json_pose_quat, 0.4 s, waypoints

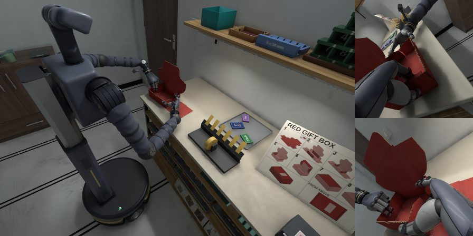R 540 -59 66, 4 99 -10, 100 -3 6, 96, tips 19 -2 124, 22 114 121, 18 128 119, -11 46 106, -19 34 61. L 561 141 44, 2 -15 -99, 6 99 -15, 4, tips 16 -39 124, 23 -58 124, 7 -58 124, -10 -44 56, -22 -41 51. Base. Camera -147 -823 807, 53 52 -67, 71 -70 2
{"right": {"position": [0.540, -0.059, 0.066], "rotation": [0.447, -0.519, -0.531, -0.498], "gripper": 0.096, "thumb": [0.019, -0.002, 0.124], "index": [0.022, 0.114, 0.121], "middle": [0.018, 0.128, 0.119], "ring": [-0.011, 0.046, 0.106], "little": [-0.019, 0.034, 0.061]}, "left": {"position": [0.561, 0.141, 0.044], "rotation": [0.012, 0.027, 0.997, -0.077], "gripper": 0.004, "thumb": [0.016, -0.039, 0.124], "index": [0.023, -0.058, 0.124], "middle": [0.007, -0.058, 0.124], "ring": [-0.010, -0.044, 0.056], "little": [-0.022, -0.041, 0.051]}, "base": [0.000, 0.000, 0.000]}

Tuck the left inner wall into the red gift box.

{"right": {"position": [0.543, -0.059, 0.062], "rotation": [0.452, -0.522, -0.527, -0.495], "index": [0.022, 0.114, 0.120], "middle": [0.015, 0.126, 0.120], "ring": [-0.011, 0.045, 0.105]}, "left": {"position": [0.560, 0.139, 0.021], "rotation": [-0.003, 0.025, 0.997, -0.074], "gripper": 0.000, "thumb": [0.015, -0.038, 0.124], "index": [0.023, -0.057, 0.124], "middle": [0.007, -0.057, 0.124], "ring": [-0.010, -0.043, 0.056], "little": [-0.021, -0.041, 0.052]}}
